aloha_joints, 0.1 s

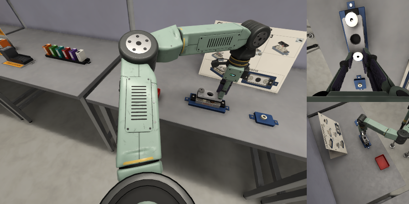R joints -5 112 91 88 67 90 -139, 636 -359 90, 0 0 -100, 83 -56 0, 26. Torso joints 619. Camera 235 -8 498, 68 -7 -73, -11 -99 0
[-0.090, 1.961, 1.587, 1.541, 1.175, 1.566, -2.429, 0.21, 0.619]

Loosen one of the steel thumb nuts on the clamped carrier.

[-0.093, 1.980, 1.604, 1.544, 1.156, 1.549, -2.597, 0.34, 0.619]
